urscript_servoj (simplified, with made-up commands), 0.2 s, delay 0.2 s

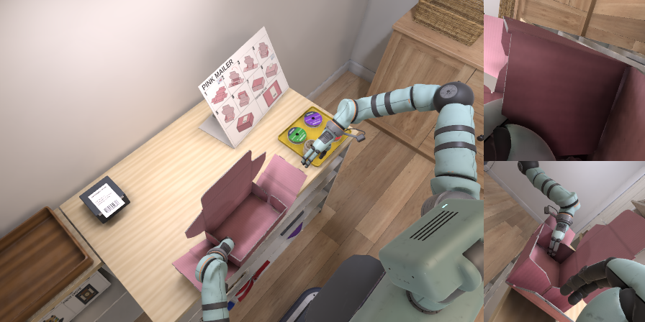R joints 104 83 -128 98 -14 52 57, 449 -282 153, 4 26 -97, 17 95 26, 63, tips 13 2 104, 18 78 105, 4 77 105. L joints 28 34 -29 100 74 -67 -44, 502 127 18, 49 2 -87, -4 100 0, 0, tips 13 -34 103, 17 -44 105, 4 -44 104. Torso joints 272. Base. Camera 179 330 1131, 39 -38 -84, -72 -69 -2
right: servoj([1.8125, 1.4436, -2.2372, 1.7047, -0.2468, 0.9112, 0.9940])
right: rq_move(55)
right: set_thumb([0.013, 0.002, 0.104])
right: set_index([0.018, 0.078, 0.105])
right: set_middle([0.004, 0.077, 0.105])
left: servoj([0.4911, 0.5977, -0.4986, 1.7529, 1.2856, -1.1739, -0.7593])
left: rq_move(255)
left: set_thumb([0.013, -0.034, 0.103])
left: set_index([0.017, -0.044, 0.105])
left: set_middle([0.004, -0.044, 0.104])
set_torso([0.272])
set_base([0.000, 0.000, 0.0000])

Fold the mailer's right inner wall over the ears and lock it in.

right: servoj([1.5253, 1.1836, -2.0977, 1.1866, -0.2953, 1.3174, 0.6729])
right: rq_move(54)
right: set_thumb([0.013, 0.001, 0.104])
right: set_middle([0.003, 0.076, 0.105])
left: servoj([0.4697, 0.5882, -0.4969, 1.7507, 1.2514, -1.1396, -0.7945])
left: rq_move(254)
left: set_thumb([0.014, -0.049, 0.097])
left: set_index([0.017, -0.033, 0.100])
left: set_middle([0.004, -0.039, 0.102])
set_base([0.000, 0.000, -0.0001])
